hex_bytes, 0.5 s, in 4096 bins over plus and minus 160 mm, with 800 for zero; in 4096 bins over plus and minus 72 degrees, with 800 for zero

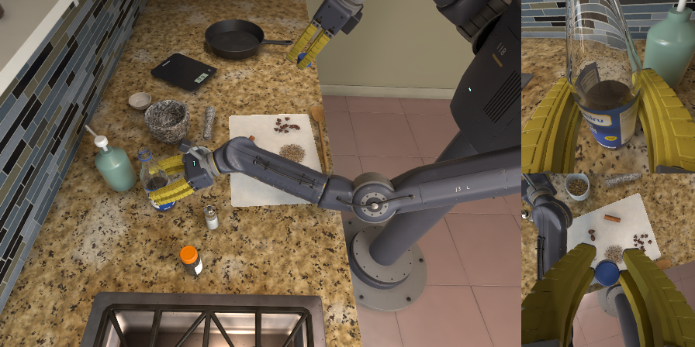R 101 397 618, -40 90 17, 39 0 92, 29. L -257 686 455, -93 28 -23, -24 0 97, 62. Camera 788, 3 81 59, 100 -4 0

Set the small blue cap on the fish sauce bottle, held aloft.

7F98037FF800800800C2BB4F80758C800800800866
